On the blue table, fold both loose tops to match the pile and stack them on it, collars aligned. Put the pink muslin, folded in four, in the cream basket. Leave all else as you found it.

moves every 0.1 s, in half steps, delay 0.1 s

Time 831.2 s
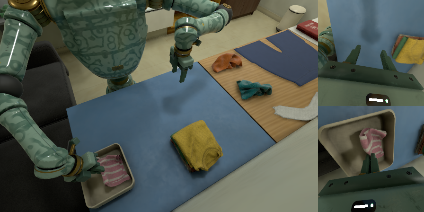C556 R444668285537592510581463545003e377597331 L524630380500600500544500410059e570588433

hold
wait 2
R499498502501500498500
hold
R498500499
R497500498
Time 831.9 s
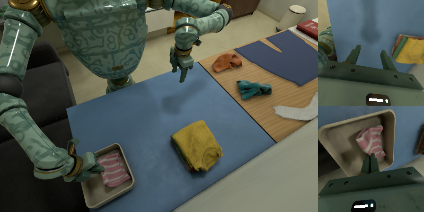C556 R444668285538592510581462545003e376598331 L524630380500600500544500410059e570588433

R492502498499500502500
R489504496
R485508494499500502500
R482510492499502502500
R480512491498502503500e498496499
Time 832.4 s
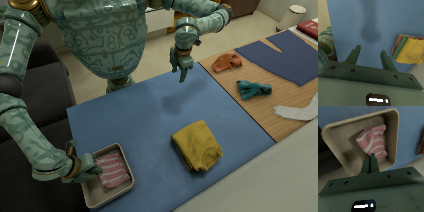C556 R441670284536593509581463545003e376598332 L524630380500600500544500410059e570588433

R480512491
R483512490498500503500
R482514492496500507500
R482516492495500509500
R483518493495502509500
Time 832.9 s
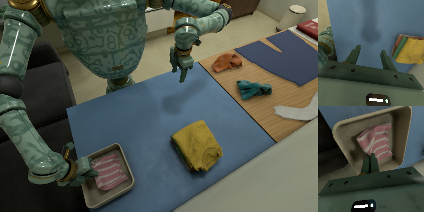C556 R436674281532594507583468545003e376598332 L524630380500600500544500410059e570588433

R485520494495502509500
R488520493495500509500
R490520494495500509500
R491518495496502507500
R492516498497502505500
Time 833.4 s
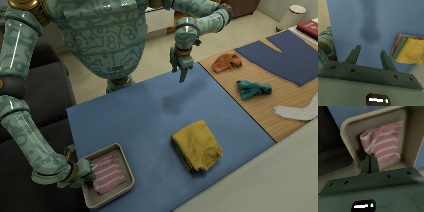C556 R433679280525597503586476546003e379600332 L524630380500600500544500410059e570588433

R496510500498500503500
R500506500
R500502500
hold
hold
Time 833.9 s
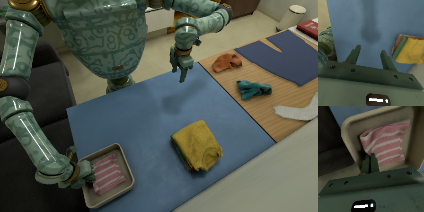C556 R432681279523597502586479546003e380600332 L524630380500600500544500410059e570588433

R499498502500500500508
hold
hold
R500500500
hold
hold
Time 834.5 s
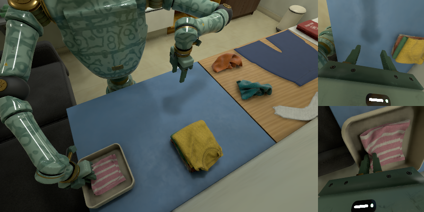C556 R432681279523597502586479546011e380600332 L524630380500600500544500410059e570588433

hold
R500496500
R498494499499500502500
R497492498
R496488500499500502500
R496482500499500502500
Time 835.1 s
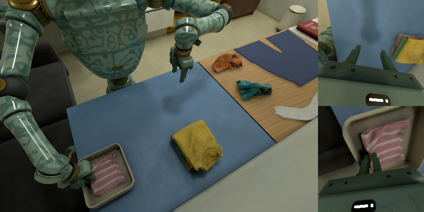C556 R432680279522598501587480546011e379600332 L524630380500600500544500410059e570588433

R496478500498500503500
R497476501
R499472502500502504500
R500466500499502506500
R500464500497500505500
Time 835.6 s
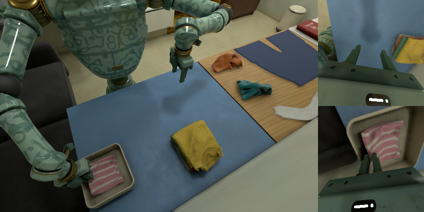C556 R431673279518598500588484545011e376595331 L524630380500600500544500410059e570588433

R499462502497500505500
R502456505499500506509
R505454512500500509500
R509450517500500509509e496462491
R513446521499500511500
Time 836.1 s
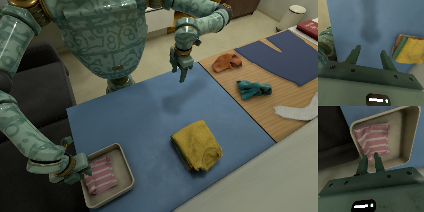C556 R432662281512599498589490545027e374588329 L524630380500600500544500410059e570588433

R515444527500500512519
R518444530501500510500
R517448532504502509518
R516452534504502509500
R513460530502500508505
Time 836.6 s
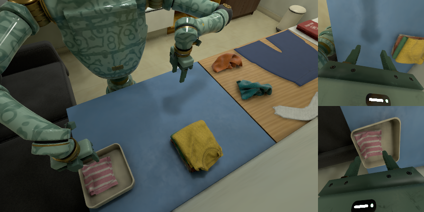C556 R436648288503600499590498544064e375579327 L524630380500600500544500410059e570588433

R508474523502498505500
R504484514503500504500
hold
R502498501
hold
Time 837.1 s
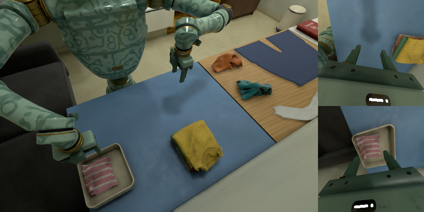C556 R438644291500600500590500544069e376576327 L524630380500600500544500410059e570588433

hold
R500506500498498499495
R504514497498498499478
R507530492498500499500
R510542490497500498477
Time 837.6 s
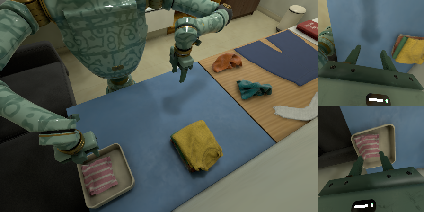C556 R439647291500600499589500545047e377578327 L524630380500600500544500410059e570588433

R511554488497500498500
R511558488495500497476
R510558490495500497500
R508556490495500497500
R507554492
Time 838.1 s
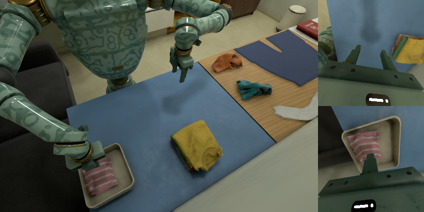C556 R441662288502600496589500545000e382587328 L524630380500600500544500410059e570588433

R506552494
R505550496498500499500
R505548496
R504546497498500499500
R502542497
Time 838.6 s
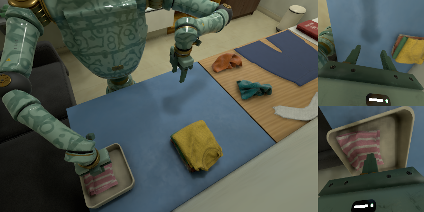C556 R443676286503600495589500545000e387595330 L524630380500600500544500410059e570588433

R501536498498500499500
R501530498
R501520498498500499500
R500512500498500499500
R499504502
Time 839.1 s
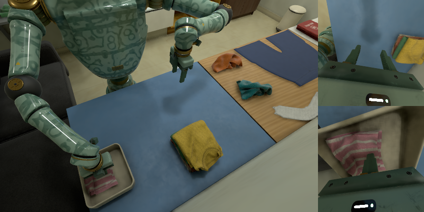C556 R443683286503600494589500545000e390600332 L524630380500600500544500410059e570588433

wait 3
R500500500
hold
hold
R500500500
hold
hold
R500502500
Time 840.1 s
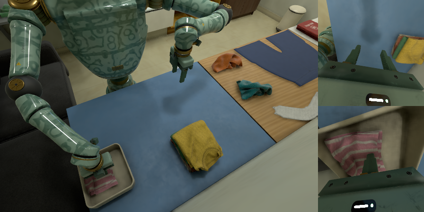C556 R443684286503600494589500545000e391600332 L524630380500600500544500410059e570588433

R502502501
R503500504
R504498505
R503500502
R503502502
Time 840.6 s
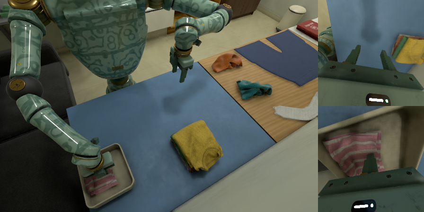C556 R444684286503600494589500545000e391600333 L524630380500600500544500410059e570588433

R505500503
R505500503
R503500502
R503500504
R503500504
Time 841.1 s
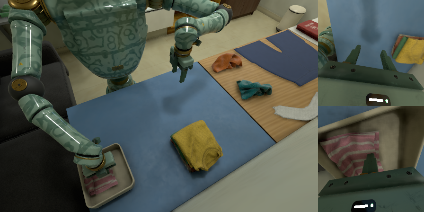C556 R445685287503600494589500545000e392600333 L524630380500600500544500410059e570588433

R503502502
R505502503
hold
R503498504
R503500502
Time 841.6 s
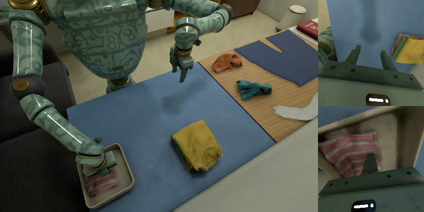C556 R446685287503600494589500545000e393601333 L524630380500600500544500410059e570588433

R505502503
hold
R503500504
hold
hold
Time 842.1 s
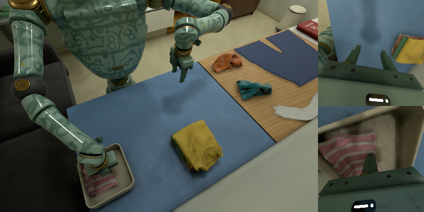C556 R447685288503600494589500545000e394601333 L524630380500600500544500410059e570588433

hold
R500500500
R500502500
R502504501
hold
R500504500
hold
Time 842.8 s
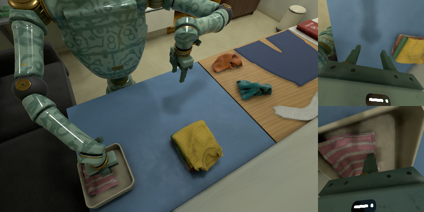C556 R447685288503600494589500545000e394601333 L524630380500600500544500410059e570588433

hold
R500506500
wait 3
R499504502
hold
hold
R500506500
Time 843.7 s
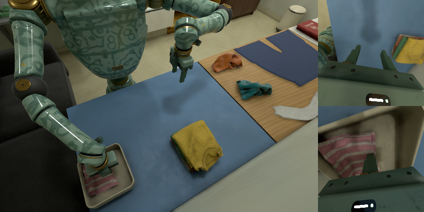C556 R447685288503600494589500545000e394601333 L524630380500600500544500410059e570588433

hold
R501504503
hold
R503506502
R505506503
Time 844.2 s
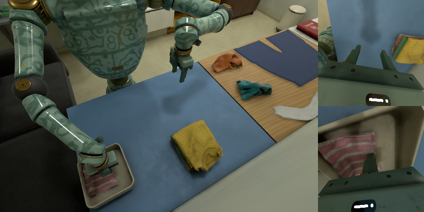C556 R447685288503600493589500545000e394601334 L523630380500600500544500410059e570588433

R506504506
R504504505
R505506503
R505506503
R504504505
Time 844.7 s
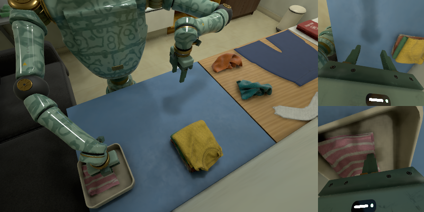C556 R448685288503600493589500545000e395601334 L523630380500600500544500410059e570588433

R504504505
R505506503
hold
hold
hold
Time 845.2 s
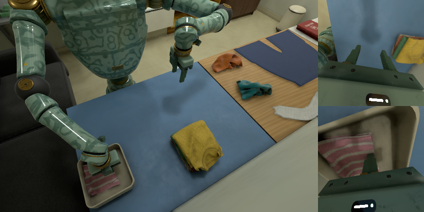C556 R449685288503600493589500545000e396601334 L524630380500600500544500410059e570588433

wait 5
R503506504
R504506505
R506506506
R506506506
R506506506
R506506506
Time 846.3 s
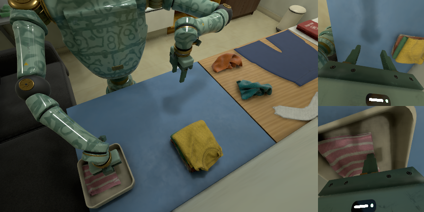C556 R450685289503600493589500545000e396601334 L524630380500600500544500410059e570588433

R506506506
R506506506
R507506504
R507506504
hold
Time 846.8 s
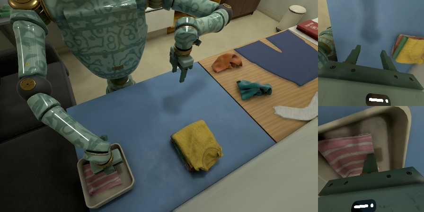C556 R451685290503600493589500545000e398601334 L523630380500600500544500410059e570588433

R504506505
R504506505
R504506505
hold
hold
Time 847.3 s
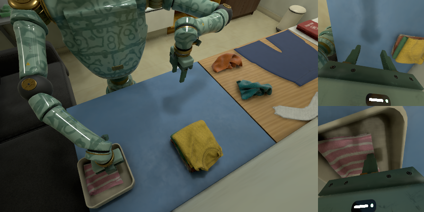C556 R452685290503600493589500545000e398601334 L524630380500600500544500410059e570588433

hold
R502502501
R501502503
R501498503
R499492502
R500484500
R498476499
R500470500
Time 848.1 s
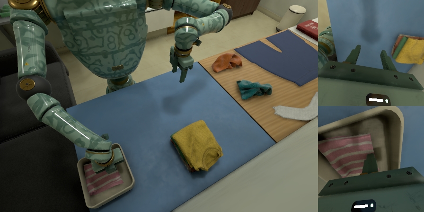C556 R452683290503600494589500545000e396600333 L524630380500600500544500410059e570588433

R499466502503500499500
R496462503
R496454503502500501500
R496448503
R496446503502500501514
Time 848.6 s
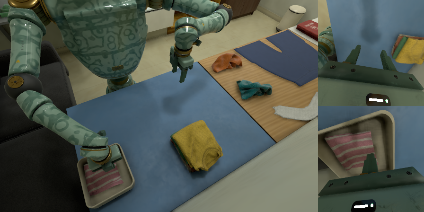C556 R452673291503600495589499545000e392594331 L524630380500600500544500410059e570588433

R493446505
R489444508502500501528
R484440512
R482436513500500500516
R478440515e464458491
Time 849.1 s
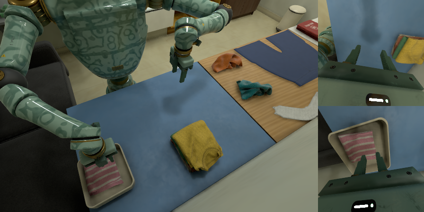C556 R449658292503600495589500545041e384586328 L524630380500600500544500410059e570588433

R476442519502500501518
R475444520
R475446520502500501513
R477452521
R478460520500500500505
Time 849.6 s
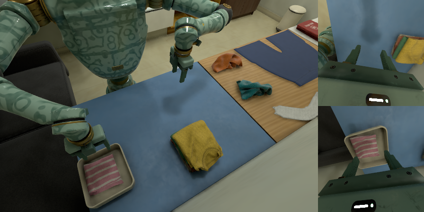C556 R443643297503600495589500545075e374576327 L524630380500600500544500410059e570588433

R482472515
R491482509
R497492505
hold
hold
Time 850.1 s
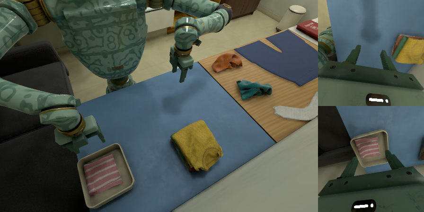C556 R440637300503600495589500545080e371574327 L524630380500600500544500410059e570588433

hold
hold
hold
hold
hold
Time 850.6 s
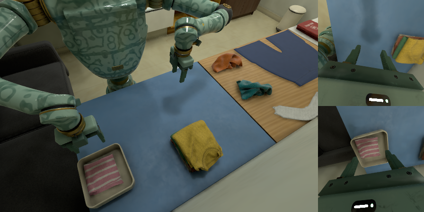C556 R440637300503600495589500545080e371574327 L524630380500600500544500410059e570588433

hold
hold
hold
hold
hold
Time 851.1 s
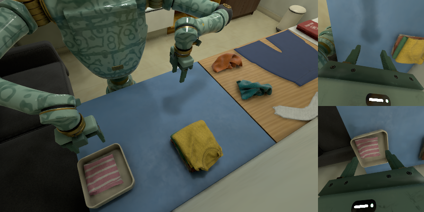C556 R440637300503600495589500545080e371574327 L524630380500600500544500410059e570588433

done
